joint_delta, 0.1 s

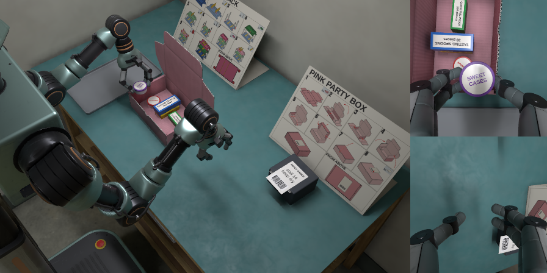R joints 17 -5 113 -3 -114 0, 524 -207 167, 29 5 -96, 96 -1 29, 40, tips 0 -29 145, 12 28 146, -12 28 146. L joints 23 12 91 34 -113 7, 524 229 112, 0 -34 -94, -100 4 -1, 42, tips 0 29 145, 12 -32 147, -12 -29 145. Torso joints 755. Base. Camera -4 -785 1231, 40 47 -79, 77 -64 0

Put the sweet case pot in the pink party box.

R499501500501500501501t500500500i500500500m500500500 L536390455386508492485t500490498i500514497m500503500 B500500500
